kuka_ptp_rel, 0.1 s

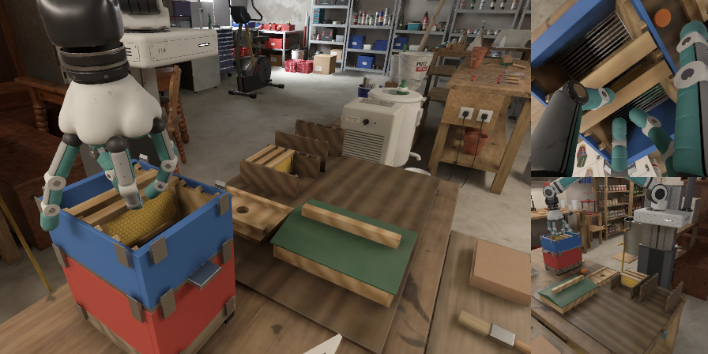R joints 49 55 67 2 65 -44, 498 -482 255, -4 11 -99, 99 -9 -5, 27, tips 0 -23 146, 97 -31 142, 12 16 146, -12 17 146, -93 -30 143. Torso joints 863. Base. Camera 814 -729 467, -40 79 -47, 89 45 1

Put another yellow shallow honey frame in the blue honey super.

PTP_REL {A1 -0.61, A2 -2.40, A3 2.57, A4 0.07, A5 -0.20, A6 0.57}
GRIP(35.5)
SET_thumb({thumb_x 0.0, thumb_y 2.8, thumb_z -0.1})
SET_index({index_x 3.8, index_y -1.6, index_z -3.6})
SET_middle({middle_x -0.6, middle_y -0.9, middle_z 0.4})
SET_ring({ring_x 1.1, ring_y -1.5, ring_z -0.1})
SET_little({little_x -4.5, little_y -1.5, little_z -3.4})
